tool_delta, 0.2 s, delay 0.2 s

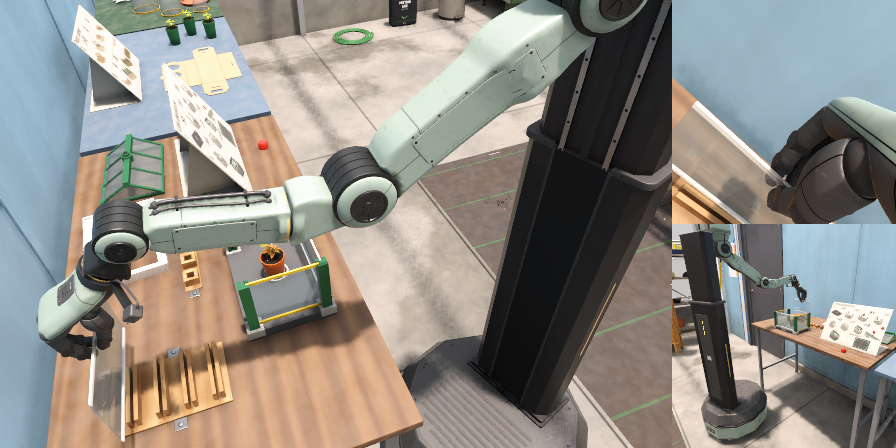R -443 664 465, -5 98 17, -95 1 -33, 0, tips 19 47 148, 31 65 149, 8 65 150, -13 49 70. Base. Camera 857, -4 67 74, 100 6 0

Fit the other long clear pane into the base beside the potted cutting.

R499500495500500500500t502519493i498492497m499490495r500503498 B500500500
